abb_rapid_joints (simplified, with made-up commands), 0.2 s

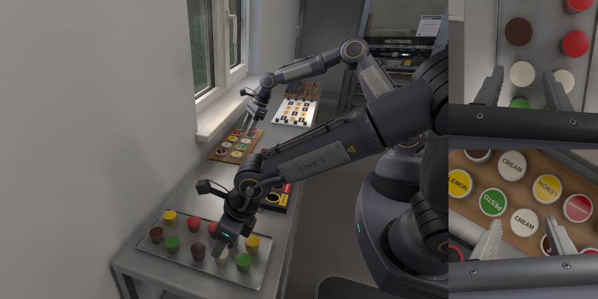R joints 16 39 15 74 -16 49 -36, 634 -257 79, 34 24 -91, 58 -82 0, 54. L joints 10 20 -5 101 -20 35 -4, 510 345 66, 34 0 -94, 0 -100 0, 48. Torso joints 503. Base. Camera 335 729 556, 33 -81 -49, -93 -37 -3
T_ROB_R: MoveAbsJ [15.8,39.0,14.6,73.6,-15.9,48.5,-36.3], v10, fine, tool0;
T_ROB_R: g_MoveTo 53.8;
T_ROB_L: MoveAbsJ [10.3,20.3,-5.1,101.0,-20.0,35.5,-4.3], v10, fine, tool0;
T_ROB_L: g_MoveTo 48.1;
Set_torso [502.9];
Set_base [0.0,0.0,0.0];

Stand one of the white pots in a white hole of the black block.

T_ROB_L: MoveAbsJ [11.0,22.4,-5.6,102.3,-20.4,31.9,-4.2], v150, fine, tool0;
Set_base [0.1,-0.2,0.0];
